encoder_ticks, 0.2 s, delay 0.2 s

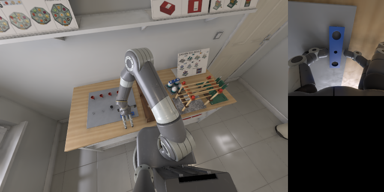R joints -24 53 19 118 -59 21 -107, 384 288 14, -2 0 -100, -99 -17 2, 42, tips 0 -33 157, 30 123 159, 0 32 160, -30 125 157. Torso joints 907. Base. Head -5 57. Camera 9 151 923, 54 -4 -84, -8 -100 0
1780,2649,2267,3396,1377,2292,828,42,0,-33,157,30,123,159,0,32,160,-30,125,157,907,0,0,2048,1995,2698

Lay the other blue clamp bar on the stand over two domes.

1780,2653,2266,3395,1377,2291,828,27,0,-27,157,30,125,156,0,23,160,-30,125,157,907,0,0,2048,1996,2698
